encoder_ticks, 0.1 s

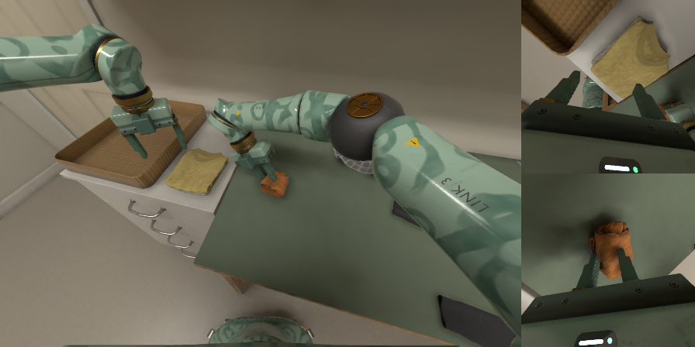R joints 107 -13 -118 51 -118 127 38, 522 -21 841, -20 -48 -86, -33 -79 52, 32. L joints 126 46 -114 96 -104 98 -144, 542 258 940, -1 -1 -100, 35 -94 1, 90. Torso joints 224. Base. Head 0 50. Camera 194 0 1253, 64 0 -77, 0 -100 0
3261,1899,709,2629,711,3490,2480,32,3484,2569,752,3142,867,3161,414,90,224,0,0,2048,2048,2618

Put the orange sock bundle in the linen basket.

3274,1908,725,2642,716,3485,2486,34,3484,2569,752,3142,867,3161,414,90,224,0,0,2048,2048,2618
